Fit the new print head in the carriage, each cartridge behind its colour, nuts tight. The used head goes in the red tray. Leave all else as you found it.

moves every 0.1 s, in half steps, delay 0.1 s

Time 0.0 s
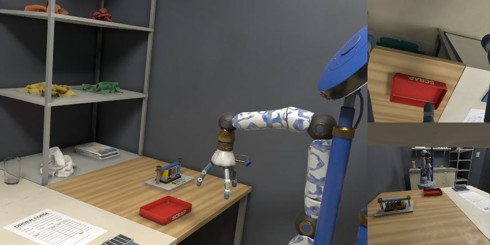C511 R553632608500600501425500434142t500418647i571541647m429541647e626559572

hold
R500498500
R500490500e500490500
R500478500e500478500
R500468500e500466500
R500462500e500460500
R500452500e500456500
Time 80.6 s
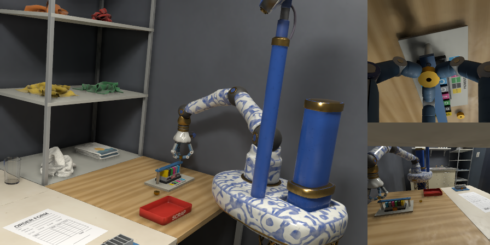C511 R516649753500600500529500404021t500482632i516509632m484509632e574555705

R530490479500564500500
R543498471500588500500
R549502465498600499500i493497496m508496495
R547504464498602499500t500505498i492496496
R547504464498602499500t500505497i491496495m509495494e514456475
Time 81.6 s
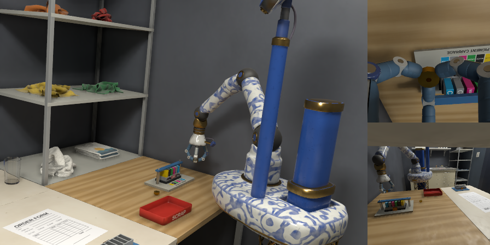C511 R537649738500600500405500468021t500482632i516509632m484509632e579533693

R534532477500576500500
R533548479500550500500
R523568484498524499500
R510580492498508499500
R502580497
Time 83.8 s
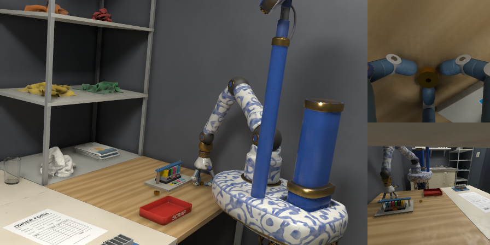C511 R545676731500600499404500526037t500473632i523513632m477513632e572544699

hold
hold
R500496500t500499500
R500480500
R500458500
R500434500t500500501
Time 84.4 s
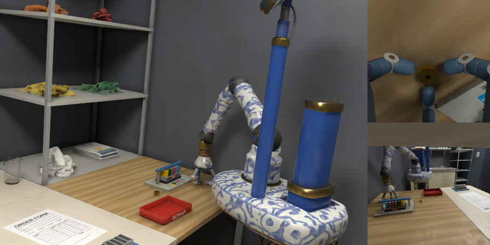C511 R545673732500600500404500526039t500472632i524514632m476513632e572543698

R497418498
R481412500499498502500
R458416499494496506500
R428438496488492511500
R407462496483488515500
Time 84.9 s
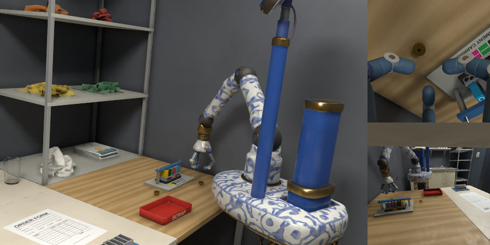C511 R537651731496600496403497524039t500472633i524514632m476514632e577531691

R397478497479486517500
R393484495479486517500
R393488495479486517500
R398488495482488517500
R418490497487490513500
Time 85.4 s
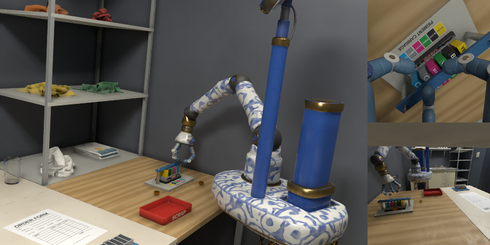C511 R512647729485597479402488514039t500472633i524514632m476514632e573540697

R442492498489492510500
R468496498
hold
hold
hold
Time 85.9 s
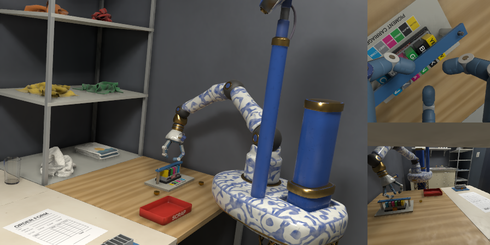C511 R501646729481594472402483510039t500472633i524514632m476514632e568549700

R502522501t500502500i498499501m501499501
R502542501t500503499i497499499m503499499
R501546503t500502500i498500500m501500500
R501536503i499500500
R500526500
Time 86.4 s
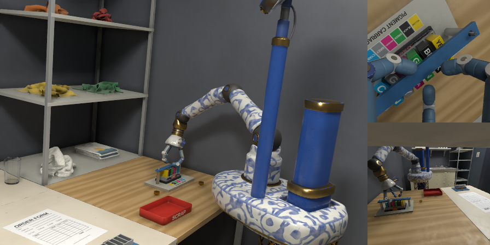C511 R501654729481594472402483510035t500475633i522513632m478513632e567553702

R501518498
R500508500
hold
Rt500499500m499499501
hold
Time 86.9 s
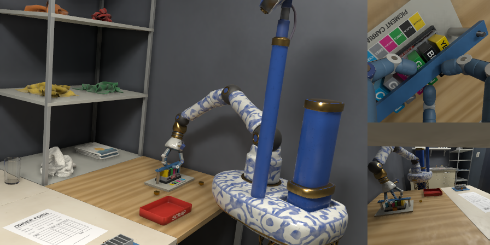C511 R501656729481594472402483510035t500474632i522513632m479513631e566555702

Rt500502500i498498500m500498501
Rt500504500i496497500m503498501
Rt500505500
R501502498i496498500m503498501
Rt500503500i496498500m503497501
Rt500503500m503497501
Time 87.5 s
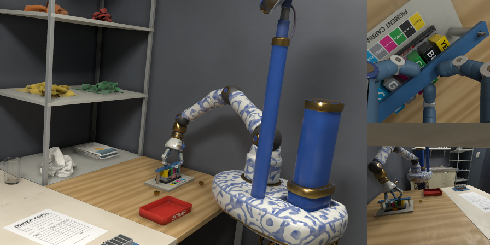C511 R501656729481594472402483510026t500479632i518510633m483511632e566555702

Rt500499500i499499499m500499500
Rt500501499i498499498m501498498
hold
R502496501t500502499i497499499m503497498
R502490501t500502500i498499500m502497499
